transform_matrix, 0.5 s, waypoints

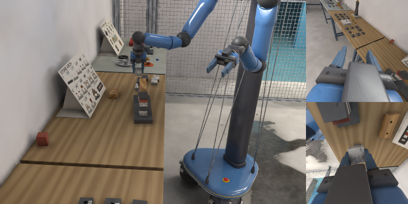R 587 -241 173, -10 -21 -97, 91 -42 0, 43. L 511 391 366, 86 35 -37, 38 -93 0, 62. Base. Camera 1339 1346 796, -43 -79 -43, -88 46 3
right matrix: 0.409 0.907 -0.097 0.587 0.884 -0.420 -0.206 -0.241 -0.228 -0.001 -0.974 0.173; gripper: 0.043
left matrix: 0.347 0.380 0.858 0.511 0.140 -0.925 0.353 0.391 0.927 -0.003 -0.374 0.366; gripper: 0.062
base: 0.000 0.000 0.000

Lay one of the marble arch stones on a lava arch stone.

right matrix: 0.385 0.916 -0.114 0.614 0.868 -0.401 -0.292 -0.141 -0.313 0.013 -0.950 0.216; gripper: 0.033
left matrix: 0.347 0.379 0.858 0.511 0.140 -0.925 0.352 0.391 0.927 -0.002 -0.374 0.366
